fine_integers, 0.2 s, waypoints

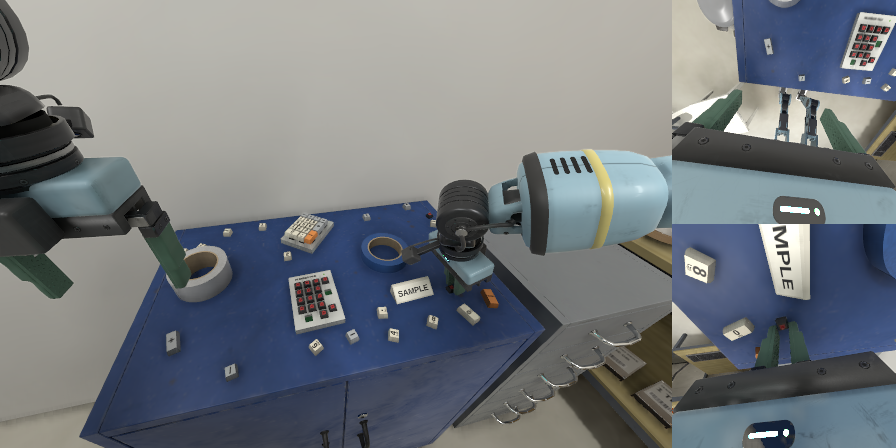R 495 -288 20, 7 -28 -96, 98 21 1, 15. L 385 196 231, 0 0 -100, 0 -100 0, 110. Base. Camera 196 -9 433, 78 -8 -62, -11 -99 0
49452,-28802,2014,18214,22497,-2584,1499,38519,19620,23090,31411,1,-8,11000,0,0,0

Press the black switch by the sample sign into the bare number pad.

49457,-28752,2564,18213,22497,-2584,1313,38520,19620,23085,31411,2,-8,11000,5,0,0
